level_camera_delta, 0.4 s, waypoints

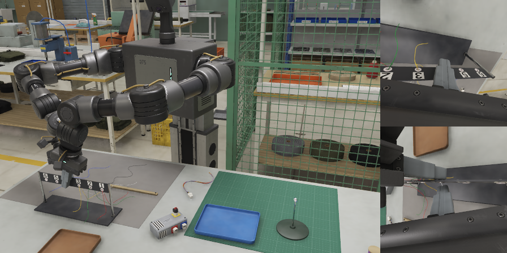R -433 627 1054, 28 78 -56, -92 38 7, 0. L -437 621 1019, -29 95 10, -90 -31 31, 0. Base. Camera 1537, -1 38 92, 100 3 0

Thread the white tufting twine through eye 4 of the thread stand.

R501499501500500500520 L499499499 B500500500
